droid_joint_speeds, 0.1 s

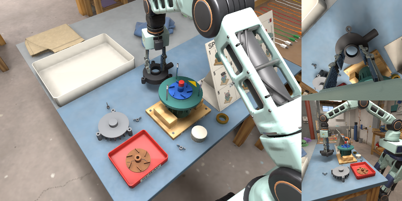R joints 4 56 -3 60 3 63 6, 678 -62 117, 1 0 -100, -24 -97 -1, 50. Torso joints 397. Base. Camera 65 292 724, 57 -30 -76, -50 -87 -3

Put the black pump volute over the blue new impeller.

[-0.01, -0.39, -0.01, 0.07, -0.01, 0.31, 0.00, 0.72, 0.000, 0.000, 0.000, 0.00]
